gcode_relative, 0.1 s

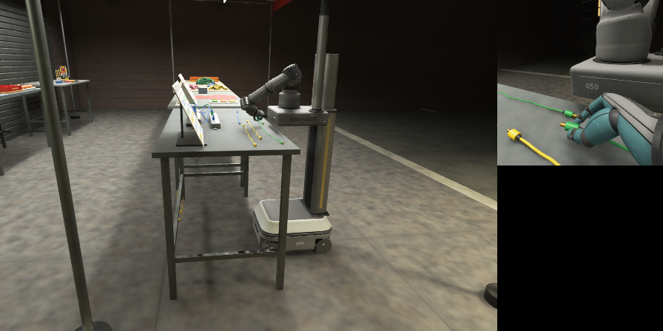R 251 -46 860, 5 -73 -68, -100 -7 0, 3, tips 13 28 105, 13 50 106, 6 38 53. Base. Camera 621 1943 1203, -15 -94 -31, -99 15 2

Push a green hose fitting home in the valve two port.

G91 G1 X3.4 Y-0.1 Z4.7 A0.0 B0.0 C0.0 S0.0
M100 (index) 0.8 -1.2 -0.5
